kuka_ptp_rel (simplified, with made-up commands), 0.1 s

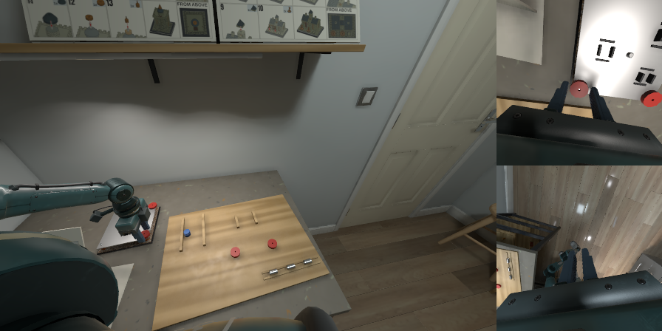R joints 101 102 -86 120 -85 104 -132, 286 -467 281, 0 -1 -100, -50 -86 1, 12. L joints 11 91 -44 102 84 -58 -48, 315 501 47, -1 0 -100, 87 49 -1, 41. Torso joints 446. Base. Camera 112 29 591, 77 27 -58, 33 -94 0

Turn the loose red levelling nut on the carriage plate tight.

L: PTP_REL {A1 0.01, A2 -0.11, A3 0.09, A4 0.01, A5 -0.15, A6 -0.19, A7 10.55}
